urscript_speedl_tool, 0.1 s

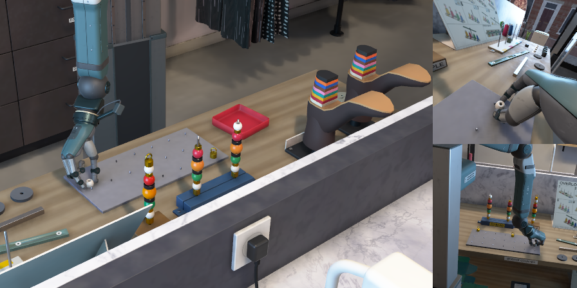R -271 1033 1424, 32 90 -30, -68 0 -73, 9, tips 15 29 124, 15 63 126, 6 43 74. Base. Camera 1048, 2 54 84, 100 -4 0

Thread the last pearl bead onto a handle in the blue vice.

speedl(in_tool([0.000, 0.000, 0.000, 0.00, 0.00, 0.00]), a=5)
rq_move(240)
set_thumb([0.000, 0.000, 0.000])
set_index([0.000, 0.000, 0.000])
set_middle([0.000, 0.000, 0.000])
set_base([0.000, 0.000, 0.00])
